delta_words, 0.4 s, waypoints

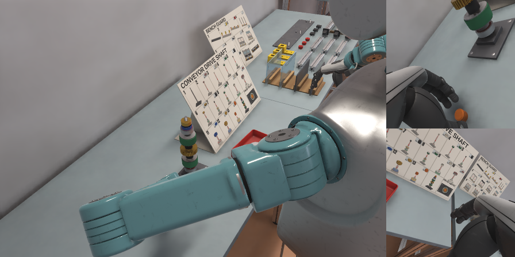R 430 631 984, 0 100 0, -54 0 84, 96, tips 15 -12 123, 21 106 124, 4 106 125. L -134 807 645, 0 100 0, 52 0 -85, 33, tips 15 -23 124, 24 -70 125, 6 -71 125. Base. Camera 844, -4 61 79, 100 6 0

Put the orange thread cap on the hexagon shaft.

R right 0 L left 6 down 21 away 2 tipaway 0 close 13t500494500i500508500m500507500 B500500500
